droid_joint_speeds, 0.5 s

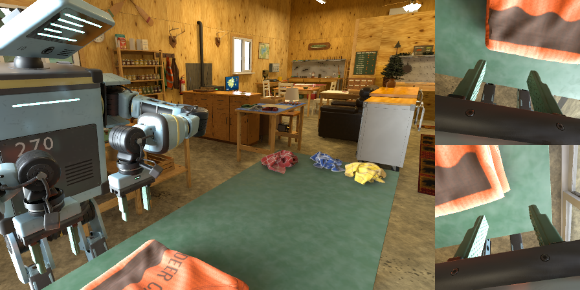R joints 72 36 -74 119 71 -100 79, 359 -132 977, 1 0 -100, -1 -100 0, 59. L joints 85 27 -86 114 79 -93 86, 357 74 993, 0 0 -100, -1 -100 0, 60. Torso joints 516. Base. Camera 930 -289 1374, -59 76 -29, 79 61 -2

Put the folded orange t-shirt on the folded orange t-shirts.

[-0.22, -0.17, -0.21, -0.05, -0.31, 0.13, 0.14, 0.46, -0.25, 0.02, -0.24, 0.07, -0.34, 0.20, 0.12, 0.46, 0.000, 0.000, 0.000, 0.000]
